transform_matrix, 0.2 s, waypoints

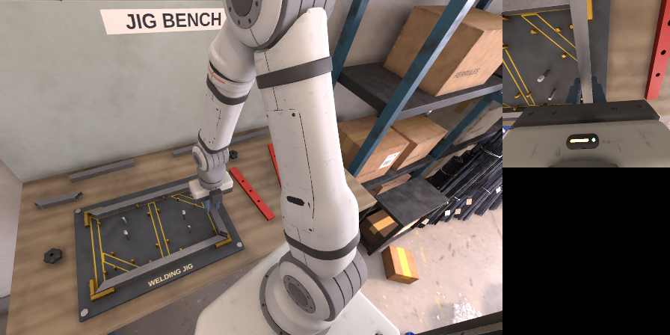R 399 -7 44, -1 0 -100, -22 -98 0, 20. Base. Camera 57 222 671, 46 -51 -73, -65 -76 12
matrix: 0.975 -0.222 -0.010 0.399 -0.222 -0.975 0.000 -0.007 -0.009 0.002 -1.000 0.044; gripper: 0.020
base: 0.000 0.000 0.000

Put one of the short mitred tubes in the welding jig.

matrix: 0.975 -0.222 -0.006 0.399 -0.222 -0.975 -0.001 -0.007 -0.005 0.002 -1.000 0.038; gripper: 0.000
